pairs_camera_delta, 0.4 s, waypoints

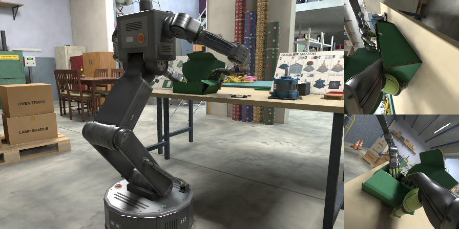R 274 -208 1740, -43 74 52, -63 -66 41, 95, tips 15 -8 124, 21 102 125, 4 102 125, -12 103 121, -27 98 106. L 73 -184 1907, 41 60 69, -79 -14 59, 4, tips 15 -33 124, 24 -51 125, 5 -53 124, -12 -53 121, -28 -52 109. Base. Camera 968, -1 -98 -18

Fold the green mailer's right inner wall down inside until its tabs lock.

R: position x=+0 y=+0 z=+1 thumb thumb_x=+0 thumb_y=+0 thumb_z=+0 index index_x=+0 index_y=+0 index_z=+0 middle middle_x=+0 middle_y=+0 middle_z=+0 ring ring_x=+0 ring_y=-1 ring_z=+0 little little_x=-1 little_y=+3 little_z=-2 | L: position x=-1 y=+20 z=+4 rotation rx=+0.2 ry=-0.1 rz=+0.0 grip=-4 thumb thumb_x=+2 thumb_y=-19 thumb_z=-6 index index_x=-4 index_y=+8 index_z=-3 middle middle_x=+0 middle_y=+3 middle_z=-1 ring ring_x=+0 ring_y=+2 ring_z=-1 little little_x=+1 little_y=+2 little_z=-1 | base forward=+0 left=+0 turn_left=+0.0
